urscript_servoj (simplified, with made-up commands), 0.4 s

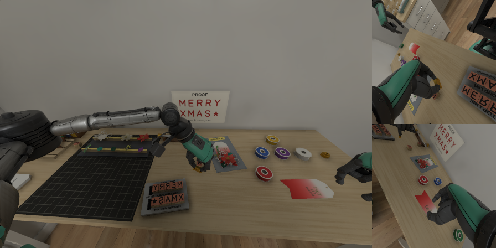R joints 89 95 -81 119 107 -57 -27, 423 -328 138, 1 0 -100, 70 71 1, 18, tips 15 24 124, 16 70 126, 6 44 74, -10 40 66, -22 39 60. L joints 91 55 -87 119 98 -62 -37, 408 80 94, 14 11 -98, 10 99 12, 6, tips 15 -34 124, 15 -64 125, 7 -45 63, -10 -42 56, -22 -41 51. Torso joints 251. Base. Head 17 29. Camera 140 27 470, 78 26 -57, 29 -95 -3
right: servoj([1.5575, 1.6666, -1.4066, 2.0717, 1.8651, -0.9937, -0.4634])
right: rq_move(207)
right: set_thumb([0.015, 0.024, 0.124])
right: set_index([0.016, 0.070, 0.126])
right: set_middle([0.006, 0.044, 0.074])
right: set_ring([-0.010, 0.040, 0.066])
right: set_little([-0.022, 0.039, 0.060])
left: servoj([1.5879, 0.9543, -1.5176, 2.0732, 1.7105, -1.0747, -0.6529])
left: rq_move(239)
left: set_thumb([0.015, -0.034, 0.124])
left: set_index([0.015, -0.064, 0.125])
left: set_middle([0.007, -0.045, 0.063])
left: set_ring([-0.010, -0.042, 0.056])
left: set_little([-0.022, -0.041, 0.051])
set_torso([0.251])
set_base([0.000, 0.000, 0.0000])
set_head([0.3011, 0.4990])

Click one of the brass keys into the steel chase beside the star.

right: servoj([1.5548, 1.6646, -1.4094, 2.0704, 1.8623, -0.9906, -0.4638])
right: rq_move(206)
right: set_index([0.015, 0.069, 0.126])
right: set_little([-0.021, 0.039, 0.060])
left: servoj([1.5422, 1.1473, -1.4907, 2.1767, 1.9414, -1.3148, -1.3987])
left: rq_move(255)
left: set_thumb([0.015, -0.043, 0.121])
left: set_index([0.017, -0.055, 0.122])
left: set_middle([0.007, -0.044, 0.064])
left: set_little([-0.021, -0.041, 0.052])
set_torso([0.252])
set_base([0.000, 0.000, 0.0001])
